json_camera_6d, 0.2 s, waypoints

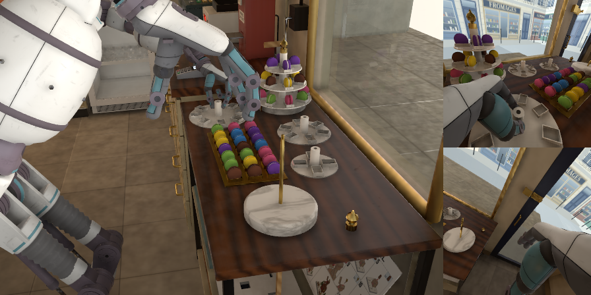R -32 -62 668, 3 88 48, 100 -4 1, 119, tips 21 -14 152, 30 130 154, 6 130 155. L -13 -170 1698, -5 99 -11, -99 -3 15, 9, tips 22 -37 153, 23 -78 155, 9 -54 91. Base. Camera 1563, -4 -88 -47
{"right": {"position": [-0.032, -0.062, 0.668], "rotation": [-0.031, -0.474, 0.880, 0.999, -0.040, 0.014], "gripper": 0.119, "thumb": [0.021, -0.014, 0.152], "index": [0.030, 0.130, 0.154], "middle": [0.006, 0.130, 0.155]}, "left": {"position": [-0.013, -0.170, 1.698], "rotation": [-0.143, -0.121, -0.982, -0.988, -0.034, 0.148], "gripper": 0.009, "thumb": [0.022, -0.037, 0.153], "index": [0.023, -0.078, 0.155], "middle": [0.009, -0.054, 0.091]}, "base": [0.000, 0.000, 0.000]}

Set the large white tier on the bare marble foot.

{"right": {"position": [-0.033, -0.062, 0.668], "rotation": [-0.031, -0.474, 0.880, 0.999, -0.040, 0.014], "gripper": 0.119, "thumb": [0.021, -0.014, 0.152], "index": [0.030, 0.130, 0.154], "middle": [0.006, 0.130, 0.155]}, "left": {"position": [-0.012, -0.179, 1.691], "rotation": [-0.143, -0.121, -0.982, -0.988, -0.034, 0.148], "gripper": 0.000, "thumb": [0.024, -0.057, 0.147], "index": [0.026, -0.059, 0.148], "middle": [0.009, -0.054, 0.087]}, "base": [0.000, 0.000, 0.000]}
